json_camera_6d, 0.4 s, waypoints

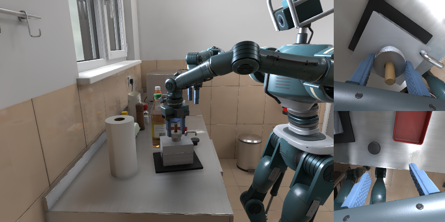R 137 -58 1142, 3 96 29, -29 -27 92, 70. L 39 92 949, 4 96 28, 90 -16 41, 53. Base. Camera 1346, -3 -96 -28
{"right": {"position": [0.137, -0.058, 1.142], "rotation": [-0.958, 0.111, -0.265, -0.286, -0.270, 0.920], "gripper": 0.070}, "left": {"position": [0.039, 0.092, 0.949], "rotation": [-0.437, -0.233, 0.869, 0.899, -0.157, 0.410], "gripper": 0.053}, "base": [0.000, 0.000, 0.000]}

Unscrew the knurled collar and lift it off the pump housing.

{"right": {"position": [0.137, -0.058, 1.142], "rotation": [-0.958, 0.111, -0.265, -0.286, -0.270, 0.920], "gripper": 0.070}, "left": {"position": [0.039, 0.086, 0.947], "rotation": [-0.436, -0.233, 0.869, 0.899, -0.156, 0.409], "gripper": 0.044}, "base": [0.000, 0.000, 0.000]}
